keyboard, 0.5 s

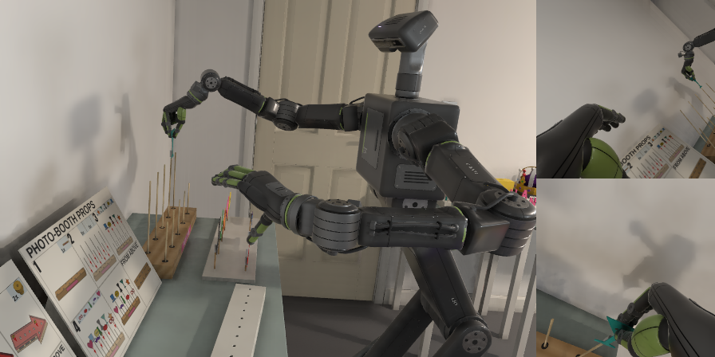R -305 264 1572, -7 100 -7, -99 -6 10, 0, tips 15 40 124, 24 50 126, 7 53 126, -10 43 56, -22 41 51. L -31 264 810, -57 62 54, 45 79 -42, 96, tips 15 12 123, 21 -106 124, 4 -106 125, -13 -107 122, -28 -104 102. Base. Camera 1371, 2 24 97, 100 -8 0

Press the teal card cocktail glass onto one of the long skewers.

R> f12
